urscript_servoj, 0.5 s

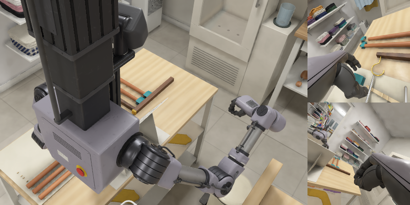R joints 39 27 88 87 -90 -49, 602 -248 1143, 17 47 -86, 29 81 50, 0, tips 15 41 123, 21 51 125, 5 49 125, -12 41 60, -27 39 55. L joints -7 19 107 -8 -76 57, 426 429 880, 3 -6 -100, -66 -75 3, 58, tips 15 -10 124, 24 -84 125, 5 -84 126, -11 -40 66, -27 -38 59. Torso joints 533. Base. Camera -431 -547 2231, 56 39 -73, 62 -78 5
servoj([0.6827, 0.4728, 1.5333, 1.5197, -1.5684, -0.8565]) # right
rq_move(255) # right
set_thumb([0.015, 0.041, 0.123]) # right
set_index([0.021, 0.051, 0.125]) # right
set_middle([0.005, 0.049, 0.125]) # right
set_ring([-0.012, 0.041, 0.060]) # right
set_little([-0.027, 0.039, 0.055]) # right
servoj([-0.1235, 0.3361, 1.8644, -0.1343, -1.3192, 0.9980]) # left
rq_move(100) # left
set_thumb([0.015, -0.010, 0.124]) # left
set_index([0.024, -0.084, 0.125]) # left
set_middle([0.005, -0.084, 0.126]) # left
set_ring([-0.011, -0.040, 0.066]) # left
set_little([-0.027, -0.038, 0.059]) # left
set_torso([0.533])
set_base([0.000, 0.000, 0.0000])

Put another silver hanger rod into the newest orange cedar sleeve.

servoj([0.6821, 0.4745, 1.5339, 1.5208, -1.5685, -0.8565]) # right
set_thumb([0.016, 0.044, 0.123]) # right
set_index([0.021, 0.049, 0.124]) # right
set_middle([0.005, 0.048, 0.124]) # right
servoj([-0.1471, 0.2911, 1.9060, -0.1905, -1.3900, 1.0659]) # left
rq_move(124) # left
set_thumb([0.015, -0.017, 0.125]) # left
set_index([0.023, -0.078, 0.125]) # left
set_middle([0.005, -0.078, 0.126]) # left
set_ring([-0.011, -0.040, 0.065]) # left
set_little([-0.027, -0.037, 0.059]) # left
